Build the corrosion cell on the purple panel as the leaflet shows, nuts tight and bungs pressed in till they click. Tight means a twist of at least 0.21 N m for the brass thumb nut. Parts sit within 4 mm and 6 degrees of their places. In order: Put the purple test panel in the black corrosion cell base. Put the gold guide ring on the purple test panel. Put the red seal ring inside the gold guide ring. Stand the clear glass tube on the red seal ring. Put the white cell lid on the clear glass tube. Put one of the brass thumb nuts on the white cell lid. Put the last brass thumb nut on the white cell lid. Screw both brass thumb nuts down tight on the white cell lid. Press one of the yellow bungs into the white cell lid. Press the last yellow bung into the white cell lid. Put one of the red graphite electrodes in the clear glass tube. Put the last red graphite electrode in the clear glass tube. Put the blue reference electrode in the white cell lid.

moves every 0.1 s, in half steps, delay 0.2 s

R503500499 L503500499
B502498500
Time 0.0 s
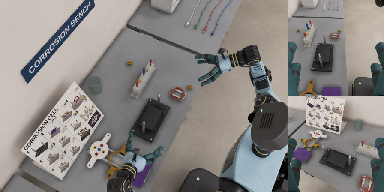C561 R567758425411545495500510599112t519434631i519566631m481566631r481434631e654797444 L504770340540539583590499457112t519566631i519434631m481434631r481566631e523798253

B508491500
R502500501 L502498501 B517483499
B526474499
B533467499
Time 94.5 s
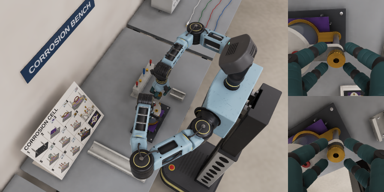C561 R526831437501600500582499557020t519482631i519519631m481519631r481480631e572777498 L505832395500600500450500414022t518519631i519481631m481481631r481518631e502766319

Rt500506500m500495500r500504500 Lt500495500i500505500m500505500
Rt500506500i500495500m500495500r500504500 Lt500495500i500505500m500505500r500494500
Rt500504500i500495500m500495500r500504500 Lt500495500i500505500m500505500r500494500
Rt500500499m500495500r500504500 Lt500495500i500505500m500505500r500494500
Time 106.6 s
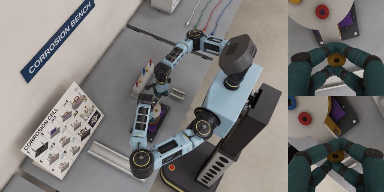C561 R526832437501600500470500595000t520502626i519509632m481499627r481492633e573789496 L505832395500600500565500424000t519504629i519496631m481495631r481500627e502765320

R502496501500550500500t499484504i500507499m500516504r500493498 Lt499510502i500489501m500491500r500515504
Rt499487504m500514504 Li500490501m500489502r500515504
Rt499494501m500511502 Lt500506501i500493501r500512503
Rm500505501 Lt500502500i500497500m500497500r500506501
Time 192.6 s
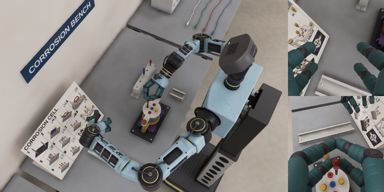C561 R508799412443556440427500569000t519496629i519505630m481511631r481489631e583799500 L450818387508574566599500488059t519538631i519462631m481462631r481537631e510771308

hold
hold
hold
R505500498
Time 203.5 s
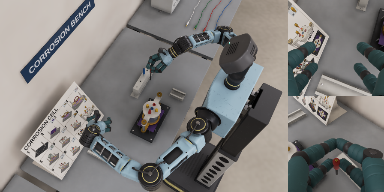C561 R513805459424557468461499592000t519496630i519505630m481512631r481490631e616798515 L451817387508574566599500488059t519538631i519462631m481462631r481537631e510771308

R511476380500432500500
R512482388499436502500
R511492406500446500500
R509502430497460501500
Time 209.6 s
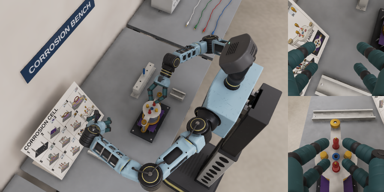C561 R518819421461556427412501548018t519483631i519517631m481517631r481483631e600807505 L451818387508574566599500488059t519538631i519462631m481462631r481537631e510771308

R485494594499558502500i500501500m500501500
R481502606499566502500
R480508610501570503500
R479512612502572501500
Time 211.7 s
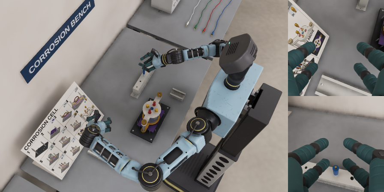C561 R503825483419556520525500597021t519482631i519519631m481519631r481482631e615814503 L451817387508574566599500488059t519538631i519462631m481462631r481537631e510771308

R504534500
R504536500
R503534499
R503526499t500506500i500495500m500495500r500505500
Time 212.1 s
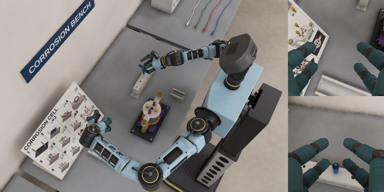C561 R503830483420556521525500597021t519482631i519519631m481519631r481482631e616815503 L451817387508574566599500488059t519538631i519462631m481462631r481537631e510771308

R503516499
Rt500506500i500495500m500495500r500505500
Rt500506500i500495500m500495500r500505500
Rt500506500i500495500m500495500r500505500
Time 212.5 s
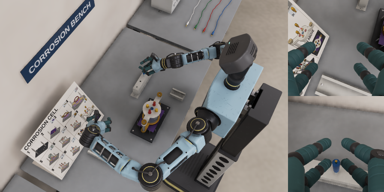C561 R503834483420556521525500597012t519487631i519515631m481515631r481485631e617816502 L451817387508574566599500488059t519538631i519462631m481462631r481537631e510771308

Rt500506500i500495500m500499500r500501500
R504500502t500505500i500495500r500500499
Ri500495500m500500499r500500499
Rt500501499i500498499m500496499r500504499
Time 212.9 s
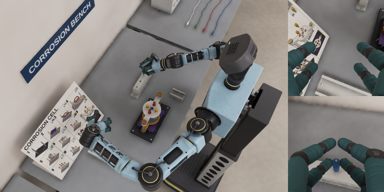C561 R503834483420556521525500597000t519493631i519510631m481514632r481487632e617816502 L451817387508574566599500488059t519538631i519462631m481462631r481537631e510771308

Rt500507496i500489495m500486495r500514495
Rt500516491i500477486m500474487r500526487
Rt500524484i500466475m500463475r500537475
Rt500524484i500465473m500462473r500538473
hold
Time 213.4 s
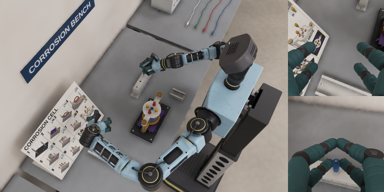C561 R504834483420556521525500597000t519496630i519507631m481512631r481488631e617816502 L451817387508574566599500488059t519538631i519462631m481462631r481537631e510771308

R503496499
R503480499
R503460499e485486510
R502440501
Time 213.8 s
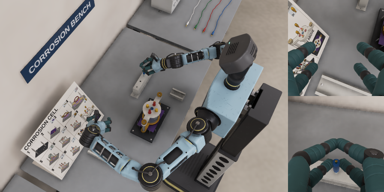C561 R504834483420556521525500597000t519497630i519506630m481511631r481489631e617816502 L451817387508574566599500488059t519538631i519462631m481462631r481537631e510771308

R502430501
R502426501
R503428495501498498500
R507430479500490500500
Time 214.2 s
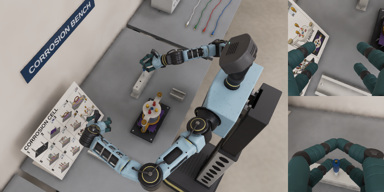C561 R503825483420556521525500597000t519497630i519506630m481511631r481489631e615814504 L451817387508574566599500488059t519538631i519462631m481462631r481537631e510771308

R509430459500480500500e476478514
R513426432498466499500e473474515
R516420408500456500500e467472514
R519418392500448500500
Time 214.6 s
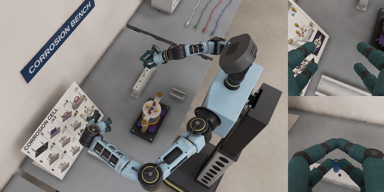C561 R504813479419556516519500598000t519497630i519506630m481511631r481489631e611811505 L451818387508574566599500488059t519538631i519462631m481462631r481537631e510771308

R522420382500444500500
R522424377497440501500
R522428373497438501500
R521436370497436501500
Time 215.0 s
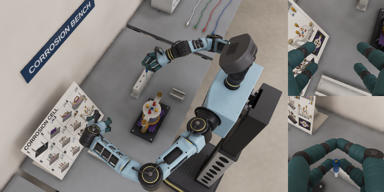C561 R507799460418556492489499599000t519497630i519506630m481511631r481489631e604807507 L451817387508574566599500488059t519538631i519462631m481462631r481537631e510771308

R523444367498434499500
R524458365498434499500
R525474368500436500500
R521502386497444501500e458498468
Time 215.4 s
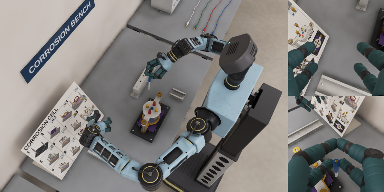C561 R510789437427557462454500589000t519497630i519506630m481511631r481489631e593803504 L451817387508574566599500488059t519538631i519462631m481462631r481537631e510771308

R519526408497454501500
R512542441497470501500
R508546468
R507534488
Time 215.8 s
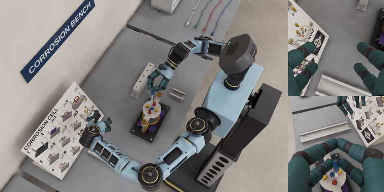C561 R514789417442556441429500570000t519497630i519506630m481511631r481489631e585802499 L450818387508574566599500488059t519538631i519462631m481462631r481537631e510771308

hold
R503506499500498500500
hold
R502500501
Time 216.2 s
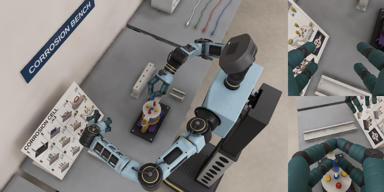C561 R514795415444556439426500567000t519497630i519506630m481511631r481489631e587805497 L451817387508574566599500488059t519538631i519462631m481462631r481537631e510771308

hold
R504498502
R504500500
R504504500
R504508500502500501500
R504510500
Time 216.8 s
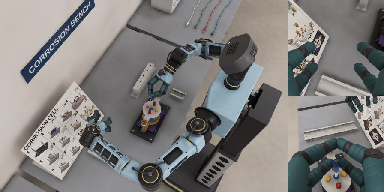C561 R514795415445556438426500567000t519497630i519506630m481511631r481489631e587805497 L451817387508574566599500488059t519538631i519462631m481462631r481537631e510771308

R504510500
R504512500
R504512500
R504512500
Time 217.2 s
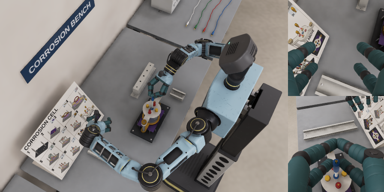C561 R514797415445557439426500567000t519497630i519506630m481511631r481489631e587806497 L451817387508574566599500488059t519538631i519462631m481462631r481537631e510771308

R504510500
R504510502
R504510502
R502512501
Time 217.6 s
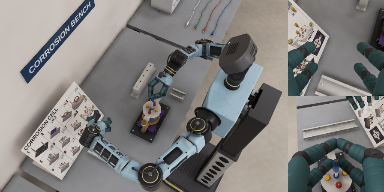C561 R514799414445557439426500567000t519497630i519506630m481511631r481489631e588807497 L451817387508574566599500488059t519538631i519462631m481462631r481537631e510771308

R503510499
hold
hold
hold
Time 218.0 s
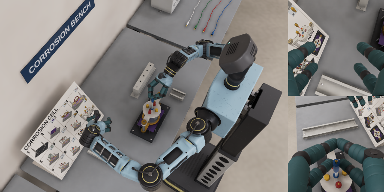C561 R514801415445557439426500567000t519497630i519506630m481511631r481489631e589808497 L451817387508574566599500488059t519538631i519462631m481462631r481537631e510771308

R504516502
R504536502
R504554500
R504562500
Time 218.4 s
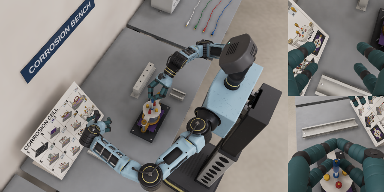C561 R514803414445557439426500567000t519497630i519506630m481511631r481489631e590808497 L451818387508574566599500488059t519538631i519462631m481462631r481537631e510771308

R504564500501500503500
R504562500
R504552500
R504538502
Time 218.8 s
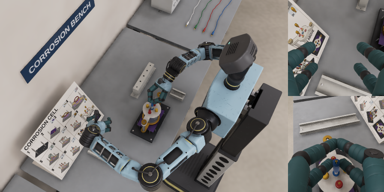C561 R514813414444556439426499567000t519497630i519506630m481511631r481489631e595812497 L451817387508574566599500488059t519538631i519462631m481462631r481537631e510771308

R502522501
R502510501
hold
hold
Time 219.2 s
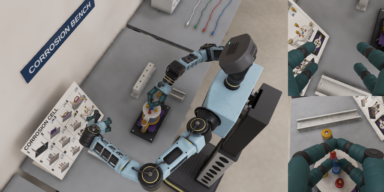C561 R514819414444556439426499567000t519497630i519506630m481511631r481489631e598815497 L451817387508574566599500488059t519538631i519462631m481462631r481537631e510771308

hold
Rt500520487i500469477m500466477r500534477
Rt500507495i500484490m500480489r500520489
Rt500492500i500503499m500498498r500501498
Rt500486501i500511501m500506500r500494500
Rm500506500r500493500
Rm500506500
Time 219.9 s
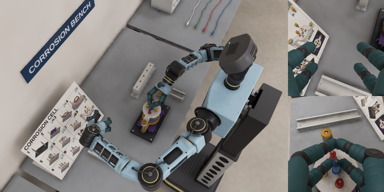C561 R514820414444556439426499567000t519495629i519506630m481512631r481488631e598815496 L451817387508574566599500488059t519538631i519462631m481462631r481537631e510771308

Rm500502501
Rm500501500r500500501
Rm500499500r500501500
hold
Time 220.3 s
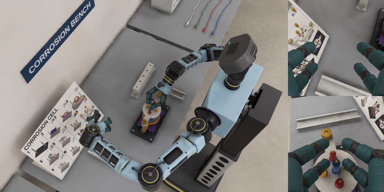C561 R514820414444556439426499567018t519483631i519517631m481518631r481482631e598815496 L451817387508574566599500488059t519538631i519462631m481462631r481537631e510771308

hold
R504482502
R504468502
R504458502500502500500
R505458507t500494500i500507500m500506500r500493500
R506466522501504498500t500482500i500519500m500518500r500481500e496482516
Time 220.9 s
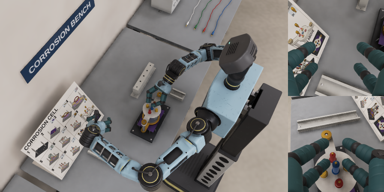C561 R514816415444556439426499567018t519483631i519517631m481518631r481483631e598814497 L451817387508574566599500488059t519538631i519462631m481462631r481537631e510771308

R508478543501506498500t500480500i500520500m500520500r500480500e512480527
R511488568502512496500t500486500
R513492589503514495500
R515492606503518495500
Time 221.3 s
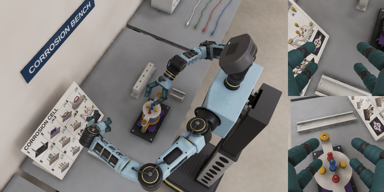C561 R515811419443557441428499569051t519465631i519533631m481533631r481467631e597812499 L450818387508574567599500488059t519538631i519462631m481462631r481537631e510771308

R516494616506520494500
R516494621506520494500
R517496619506520494500
R515498606503518495500
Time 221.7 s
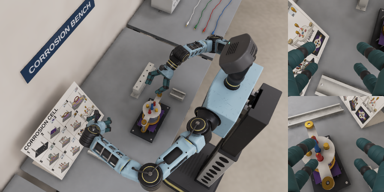C561 R517810435439560447434500575059t519462631i519538631m481538631r481463631e606808506 L451817387508574567599500488059t519538631i519462631m481462631r481537631e510771308

R513498592503516495500
R511500572503512495500
R508500552502508496500
R506500531501506498500
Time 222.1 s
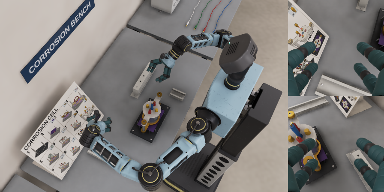C561 R519810453436563455443500582059t519462631i519538631m481538631r481462631e616803512 L451817387508574567599500488059t519538631i519462631m481462631r481537631e510771308

hold
hold
hold
hold
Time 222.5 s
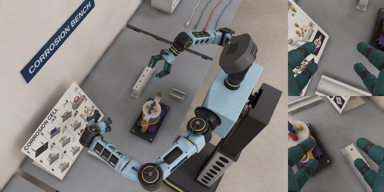C561 R519810460436564458446501584059t519462631i519538631m481538631r481462631e620801514 L451817387508574566599500488059t519538631i519462631m481462631r481537631e510771308

hold
hold
hold
hold
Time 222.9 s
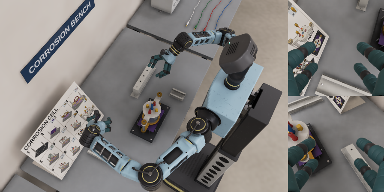C561 R519810460435564458446501584059t519462631i519538631m481538631r481462631e620801514 L451817387508574566599500488059t519538631i519462631m481462631r481537631e510771308

hold
hold
hold
hold
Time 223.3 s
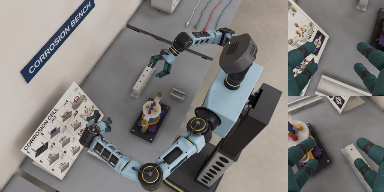C561 R519810460435564458446501584059t519462631i519538631m481538631r481462631e620801514 L451817387508574566599500488059t519538631i519462631m481462631r481537631e510771308

done
